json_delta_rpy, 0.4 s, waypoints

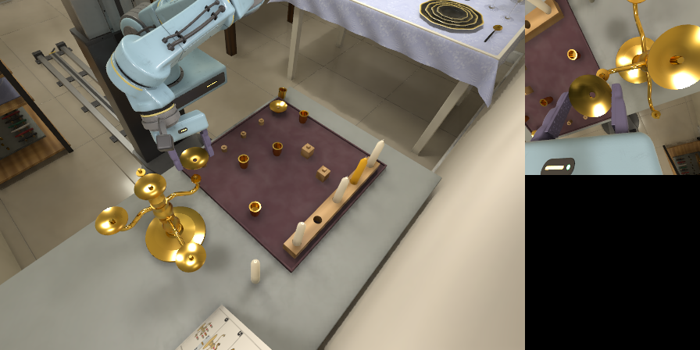R 578 -245 216, 42 -10 -90, -22 -97 0, 60. Camera 941 -390 684, -39 42 -82, 72 70 2

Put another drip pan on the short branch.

{"arm": {"position": {"x": 17.3, "y": -16.6, "z": -10.7}, "rotation": {"roll": -0.2, "pitch": -0.5, "yaw": 0.0}, "grip": 0.69}}
